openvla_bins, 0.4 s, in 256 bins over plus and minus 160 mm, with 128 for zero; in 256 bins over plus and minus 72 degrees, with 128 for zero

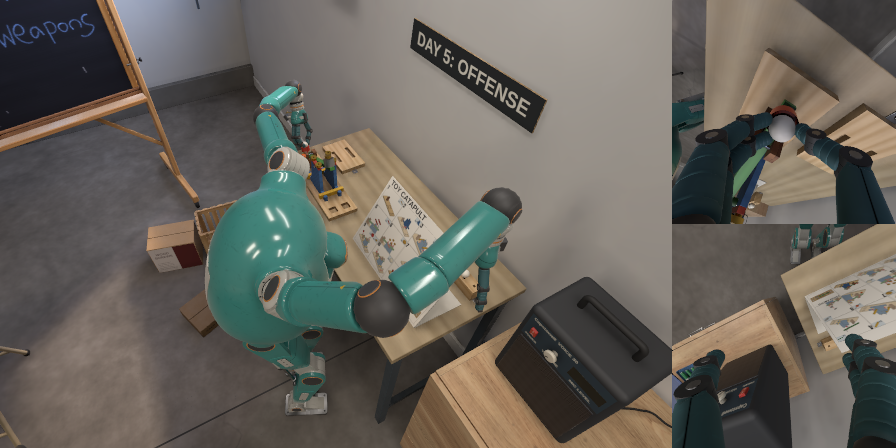R 307 122 924, 0 66 75, -9 -75 66, 126, tips 0 -75 146, 12 74 147, -12 74 147. L -140 -362 1790, 17 88 44, 58 -45 67, 23, tips 0 20 146, 12 -20 147, -12 -20 147. Base. Camera 1204, -1 -66 -75

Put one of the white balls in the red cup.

131 138 136 128 128 128 231 128 138 128 128 119 128 128 119 128 128 127 128 128 128 128 16 128 131 129 128 125 129 128 125 129 128 128 128
